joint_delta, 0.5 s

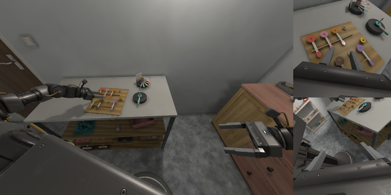R joints 52 65 -39 131 -62 28 -95, 381 -203 247, -6 83 -56, 97 -9 -24, 110. L joints 6 82 -27 88 -24 15 -113, 520 583 79, 69 -33 -65, -43 -90 0, 49. Torso joints 752. Camera 126 29 629, 65 25 -72, 36 -93 0

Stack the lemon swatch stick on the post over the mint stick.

L535483456336451660373500
